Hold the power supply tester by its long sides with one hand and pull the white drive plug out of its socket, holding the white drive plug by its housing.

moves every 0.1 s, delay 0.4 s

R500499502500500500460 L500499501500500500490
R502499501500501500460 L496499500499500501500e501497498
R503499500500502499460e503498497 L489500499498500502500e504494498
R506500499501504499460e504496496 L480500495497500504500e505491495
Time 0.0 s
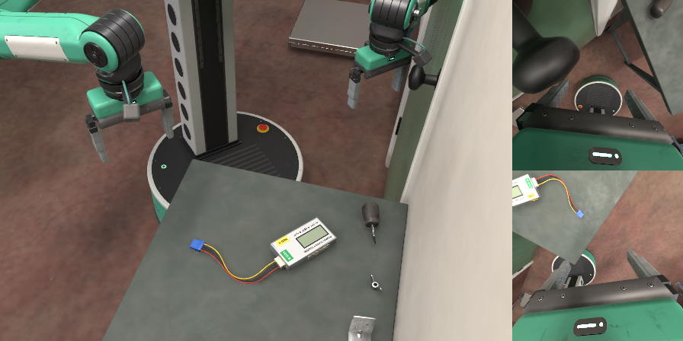C548 R446667416500600500412500452110e369635463 L563690478499600500412500452110e597672557

R509500498501506498474e507498494 L471499491496501506500e504488490
R513502496502509497500e511502493 L465498486495504506500e505482485
R517503494503512496500 L463498481495506506500e502479480
R498498503499497501500 L500501501500500501500
hold
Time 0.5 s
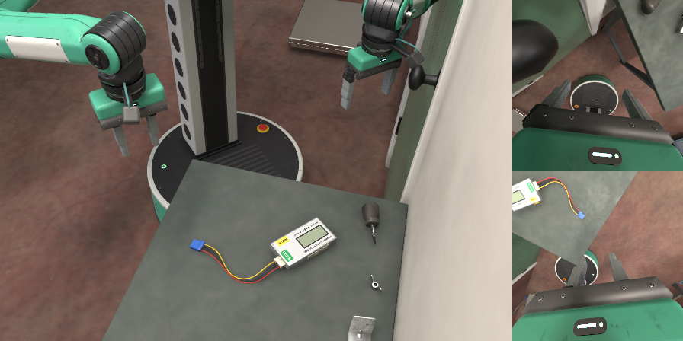C548 R448667415501600501410502456038e370634463 L557691476495600497412494452100e599670556

hold
R501499501 L500501500
L500501500
hold
Le491508499
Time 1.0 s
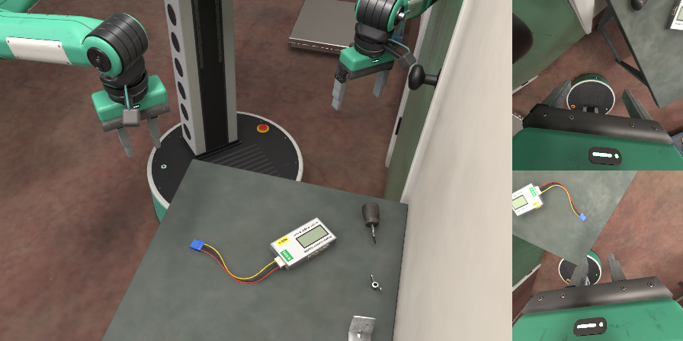C548 R449667415502600501409503458038e371633462 L553690475493600496412492453100e599668554

Le483516499
R501499502 Le485515499
hold
hold
hold
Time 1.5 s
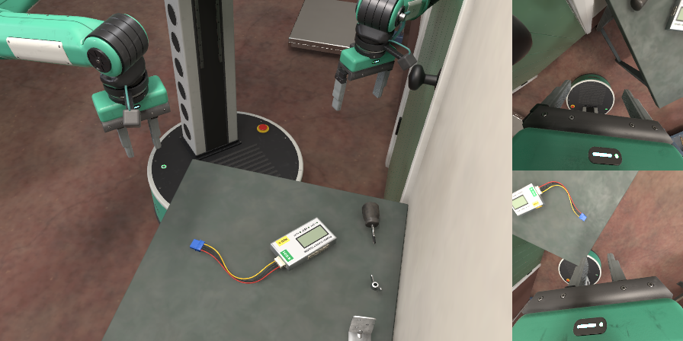C548 R449667415502600501409503458038e371633462 L553691475493600496412492453100e598669554

L497499500
R502499501500501500500 L478501492497500503500e499493491
R504500499501503499500 L458503483495500506500e500486483
R508501497502506498500 L450503476495501507500e496482476
R513502496502509497500 L450501472494502507500e486489473
R519502494503512497500 L453496468493504507500
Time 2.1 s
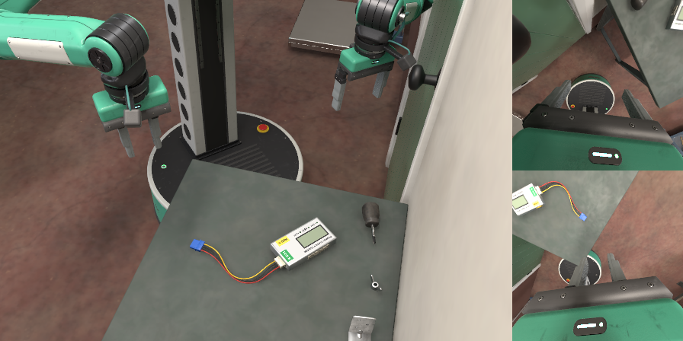C548 R449667415502600501409503458038e371633462 L553691475493600496412492453100e594673554

R522503493504515496500 L457493464493507506500
R523503492505517496500 L464490459493511504500
R523504492505517496500 L471487456492514503500
R523504491505516496500 L481485456492516502500
R524503492505516497500 L490484458492518501500
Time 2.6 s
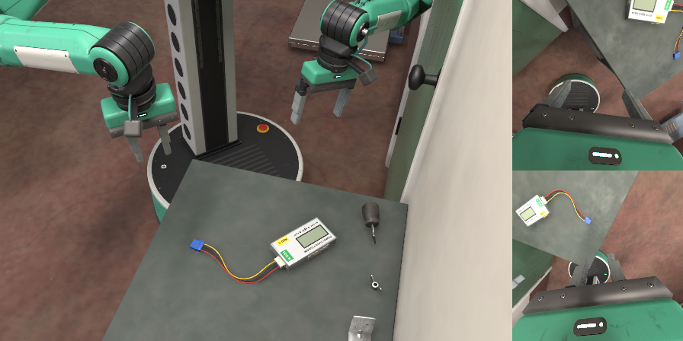C548 R455669412507600505405508471038e376636459 L528692461481597487413477457100e588668542

R524503492505517498500 L497485462491518500500
R524503491505517498500 L502486466491518499500
R523503491506516498500 L506488470492518498500
R523503491506516498500 L508490473492517498500
R524504491506516499500 L509492478492517498500
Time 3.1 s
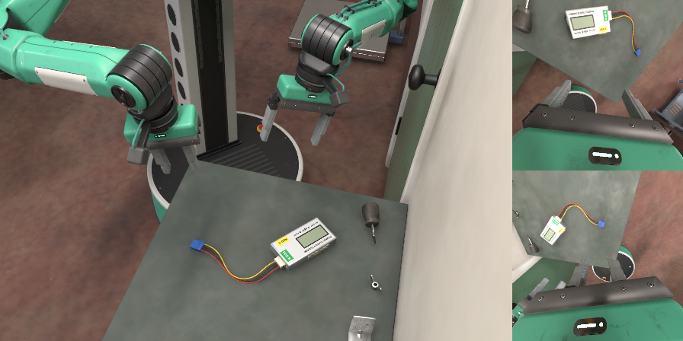C548 R466671407516598511401516500038e386640455 L515686440472594482407469481100e575659526

R524504491505517500500 L510493481492517497500
R524503491505517500500 L510494484493517496500
R523504491505516500500 L510495486493517496500
R523504491506516501500 L509496487493517496500
R523504491505517502500 L509496489493517496500
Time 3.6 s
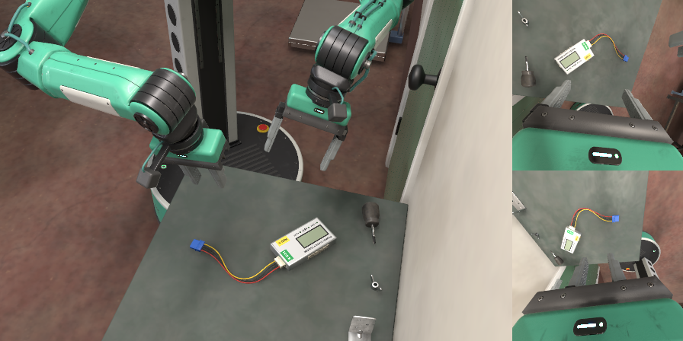C548 R480674401523596517408516535038e399643452 L517680421467592478406472521100e570649518

R523503491504516503500 L508497491493517496500
R521503491504515503500 L508498493494516496500
R519502493504513502500 L506497494494516495500
R515503494503511502500 L506498495494516495500
R511502496502509502500 L505499497494515496500
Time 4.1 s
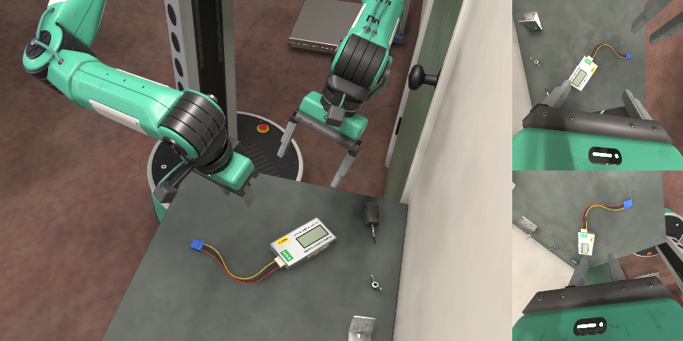C548 R493677395528594519424509564038e412643449 L522678412466591477417483554100e567642514

R509500497501507501500 L504499498495512497500
R507500499500504501500 L503498499497508498500
R504499500500503500500 L502498500498505499500
R502499500 L501499501499503499500
R501499501500500500500
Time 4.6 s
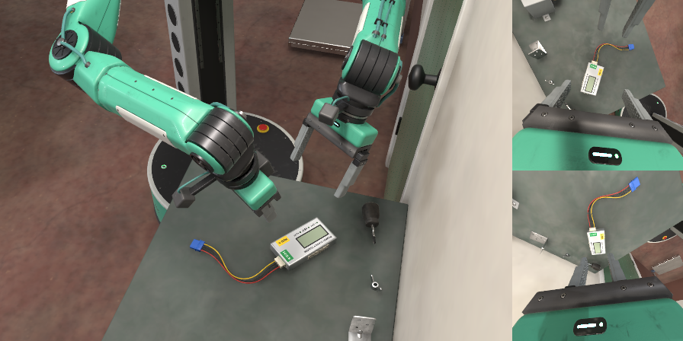C548 R502679390528594520440501580038e424642447 L525678408466591477437496578100e565638512

hold
hold
hold
hold
R500497503 L501498504
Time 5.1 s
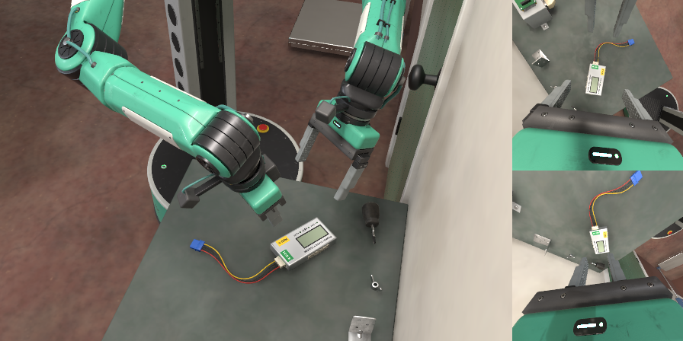C548 R504680389528594519444500583038e426641447 L526678407466591477445500583100e564636511

R500497504 L501497504
hold
hold
L500499502
hold
R500501501e507504501 L500501503
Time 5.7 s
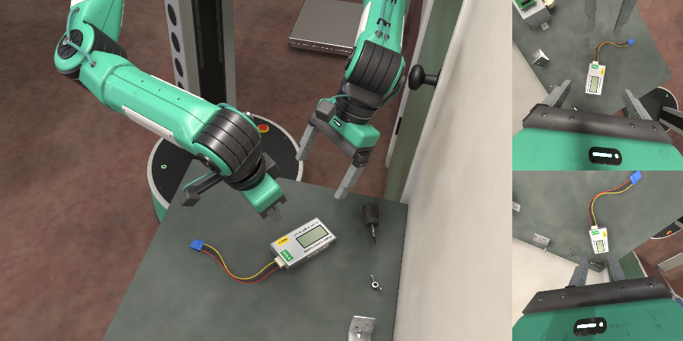C548 R504679390528594519444500583038e426641447 L526678407466591477444500583100e564637511

R500507502e507510501 L500507503e499504499
R501514502e506515500 L501514502e498511498
R501520502e505519500 L501520501e497518498
R500524501e505522500 L500525501e496522499
R500525502e505523501 L500525502e496523499
R500521502e505521500 L500521502e496521499
R501520502e505520500 L501520502e496520498
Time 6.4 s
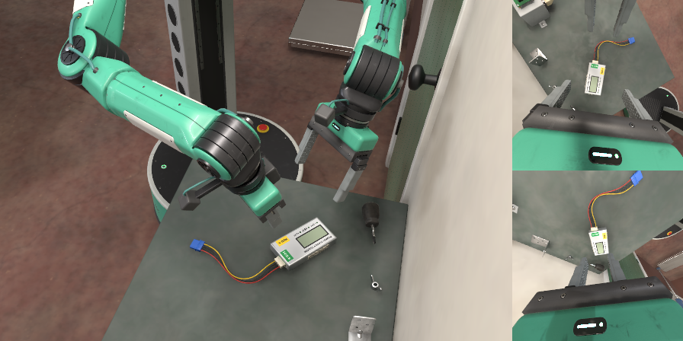C548 R504683390528594519444500583038e426645448 L526681408466591477444500583100e565640511

R500520502e505520500 L501521502e496520499
R500519502e505519500 L500519502e497519499
R500519501e505519500 L500519502e497519498
R500519501e505520500 L501519502e497520498
R501520502e505521500 L501520502e496521499
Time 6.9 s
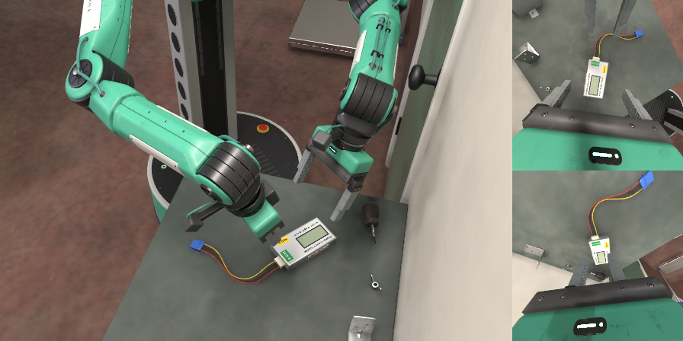C548 R504696390528594519444500583038e426658448 L526694407466591477444500583100e565652512

R501518502e504519500 L500518502e497519498
R500513502e504517499 L500513502e497516498
L500505502
R500500502 L500500502
hold
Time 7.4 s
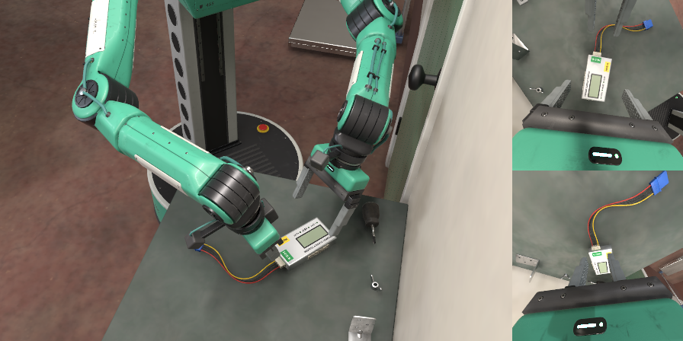C548 R504708390528594519444500583038e426670448 L526706407466591477444500583100e565664512

hold
hold
R503508502 L499513500500500500484
R506517503500501500500 L499526499
R507520503 L499531500500501501500
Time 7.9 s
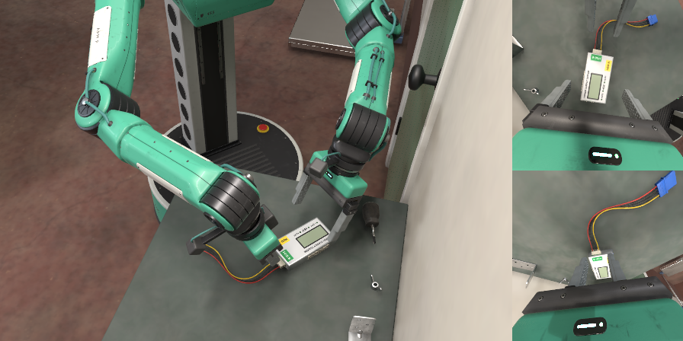C548 R504711390528594519444500583038e426674448 L526710408466591477444500583100e565668511

R506517503500501500500 L499526501
R504512503 L500519502
R503507502 L501511502
hold
L500500502
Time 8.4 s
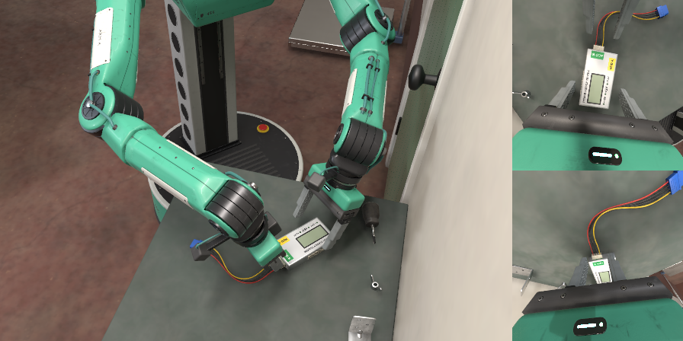C548 R506717390528594519445500583038e428676449 L526718407466591477445500583084e562672511

L500499502500500500460
L500499502500500500460
L500498502499500500460
L500498502499500500490
L500499502500500500490
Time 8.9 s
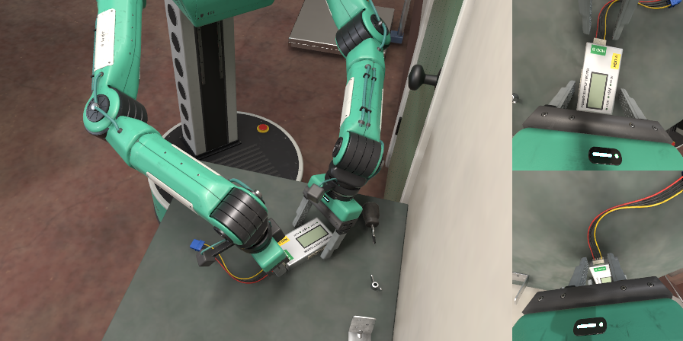C548 R507722390528594519445500584038e429678449 L526725407465591477445500584084e560674512

L500499502500500500490
hold
hold
hold
R500499502
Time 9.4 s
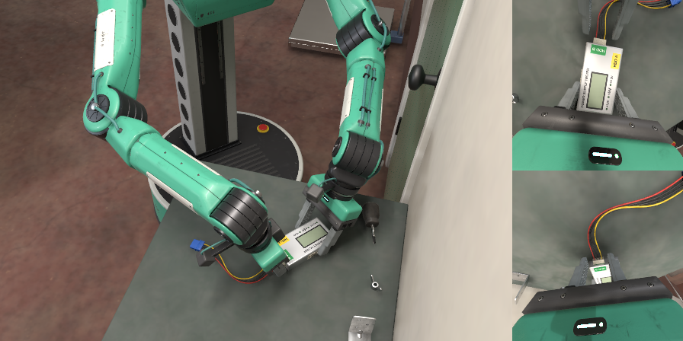C548 R507722390528594519445500584038e429678449 L526725407465591477445500584065e560674512

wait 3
R501503502
R502507503
R502508504
R502507503
R502505503
R502503503
